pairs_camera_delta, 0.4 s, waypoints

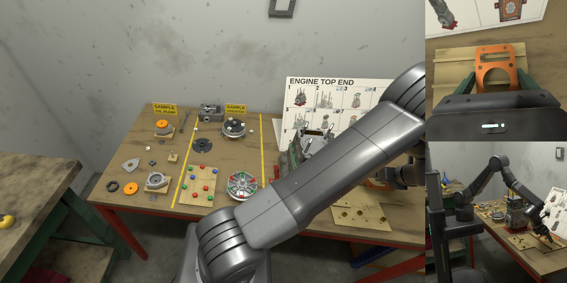R 619 132 771, 7 20 98, 99 8 -9, 92. Base. Head 9 46. Camera 1517, 0 -70 -72

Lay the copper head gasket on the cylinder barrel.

position x=-74 y=-93 z=-77 rotation rx=+0.1 ry=+0.0 rz=-0.1 grip=-2 | head pan=-0.2 tilt=-0.1
